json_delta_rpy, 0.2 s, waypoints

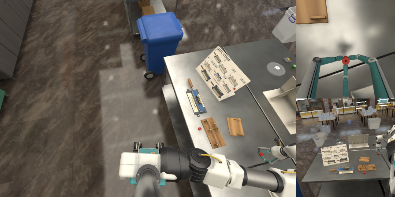R 105 -864 912, -3 -5 -100, -57 -82 6, 21, tips 0 -16 198, 15 9 199, -15 9 199. Base. Camera 32 -14 1997, 42 3 -91, 4 -100 -1

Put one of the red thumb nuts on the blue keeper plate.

{"arm": {"position": {"x": 14.9, "y": 26.9, "z": 25.2}, "rotation": {"roll": -6.1, "pitch": 4.2, "yaw": 6.5}, "grip": 0.04, "thumb": {"thumb_x": 0.0, "thumb_y": 12.6, "thumb_z": -4.0}, "index": {"index_x": -17.0, "index_y": -9.6, "index_z": -6.4}, "middle": {"middle_x": 16.0, "middle_y": -9.5, "middle_z": -6.4}}, "base": {"forward": 0.1, "left": 0.1, "turn_left": 0.0}}
